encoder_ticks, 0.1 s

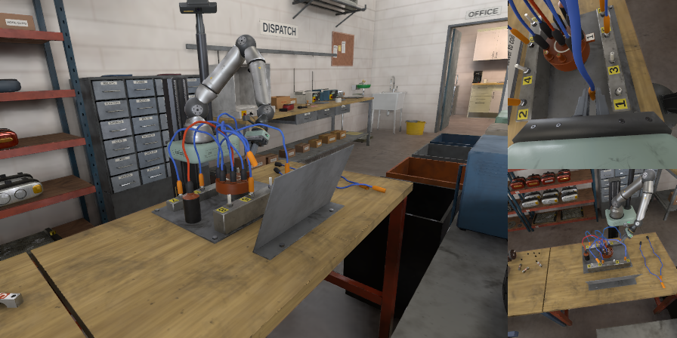R joints -57 38 -44 133 -31 28 141, 406 -24 131, 10 -64 -76, -99 2 -14, 10. Torso joints 591. Base. Camera 1258 -888 444, -66 69 -29, 73 68 -5
1396,2484,1550,3562,1697,2371,3653,10,591,0,0,2048

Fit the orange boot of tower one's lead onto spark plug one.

1363,2490,1550,3607,1689,2403,3644,0,591,0,0,2048
